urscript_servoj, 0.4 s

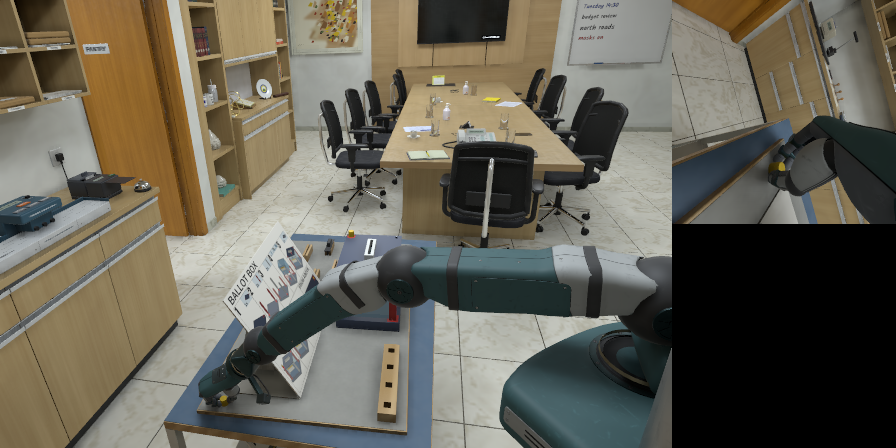R joints -43 87 45 5 -37, 622 512 31, 39 -14 -91, 31 95 -1, 11, tips 15 34 124, 21 59 127, 4 60 125. Torso joints 817. Base. Camera -196 587 807, 83 -39 -41, -44 -90 -4
servoj([-0.7504, 1.5261, 0.7786, 0.0946, -0.6498])
rq_move(226)
set_thumb([0.015, 0.034, 0.124])
set_index([0.021, 0.059, 0.127])
set_middle([0.004, 0.060, 0.125])
set_torso([0.817])
set_base([0.000, 0.000, 0.0000])

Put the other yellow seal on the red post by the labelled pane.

servoj([-0.7501, 1.3578, 1.0138, 0.0438, -0.6417])
rq_move(255)
set_thumb([0.016, 0.043, 0.121])
set_index([0.021, 0.049, 0.124])
set_middle([0.004, 0.057, 0.124])
set_base([0.000, 0.000, -0.0002])
